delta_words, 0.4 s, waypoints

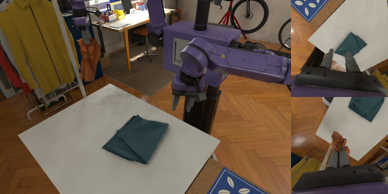R -319 321 926, 0 100 0, 8 0 -100, 9. L 106 424 494, -13 99 11, -99 -13 2, 40. Base. Camera 1567, -3 60 80, 100 5 0

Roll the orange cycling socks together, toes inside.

R right 10 up 29 away 16 cw 19 close 4 L right 0 B500500500
